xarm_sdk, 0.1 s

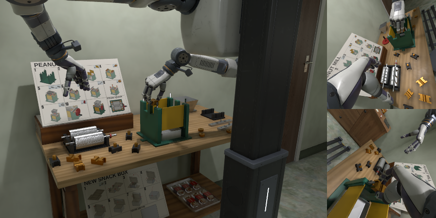R 385 72 975, 31 0 -95, 2 100 1, 24, tips 15 26 124, 24 65 125, 6 65 125, -10 43 56, -22 42 51. L 409 390 1048, 0 0 -100, -57 82 0, 96, tips 15 12 123, 21 -106 124, 4 -106 125, -13 -107 122, -28 -104 102. Base. Camera -586 644 1261, 81 -52 -28, -54 -84 1
right.set_servo_cartesian([384.9, 71.7, 975.4, 179.4, 17.9, 178.7])
right.set_gripper_position(209)
right.move_thumb(14.6, 26.4, 124.3)
right.move_index(24.2, 64.7, 125.4)
right.move_middle(5.9, 65.2, 125.1)
right.move_ring(-10.5, 42.5, 55.7)
right.move_little(-21.9, 41.9, 51.0)
left.set_servo_cartesian([408.5, 390.2, 1048.4, 179.9, 0.3, -145.2])
left.set_gripper_position(850)
left.move_thumb(15.1, 12.0, 123.1)
left.move_index(21.1, -105.7, 124.2)
left.move_middle(4.0, -106.2, 125.3)
left.move_ring(-12.5, -106.9, 121.5)
left.move_little(-28.1, -104.4, 102.2)
base.move(0.0, 0.0, 0.0)

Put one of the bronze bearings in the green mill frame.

right.set_servo_cartesian([385.1, 71.3, 975.2, 179.4, 17.9, 178.7])
right.set_gripper_position(79)
right.move_thumb(16.9, 51.3, 116.3)
right.move_index(22.4, 52.1, 121.3)
right.move_middle(5.4, 53.3, 120.1)
right.move_ring(-10.7, 42.8, 55.3)
right.move_little(-21.3, 41.6, 51.2)
left.set_servo_cartesian([408.4, 390.3, 1048.4, 179.9, 0.3, -145.2])
